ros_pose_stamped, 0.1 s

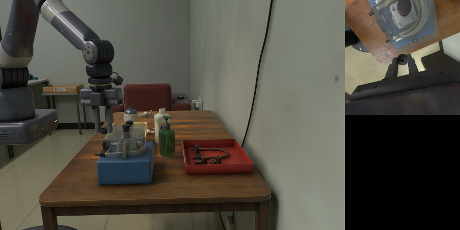R 461 -255 194, -1 0 -100, 99 -17 -1, 26. Base. Camera 650 -1049 414, 2 97 -23, 100 -3 -2
pose: {position: {x: 0.4612, y: -0.2546, z: 0.1936}, orientation: {x: -0.764, y: -0.646, z: 0.002, w: 0.002}}
gripper: {position: 0.0258}
base: {forward: 0.0000, left: 0.0000, turn_left: 0.000}

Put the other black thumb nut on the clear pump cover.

pose: {position: {x: 0.4811, y: -0.2467, z: 0.1985}, orientation: {x: -0.619, y: -0.786, z: 0.001, w: -0.001}}
gripper: {position: 0.0004}
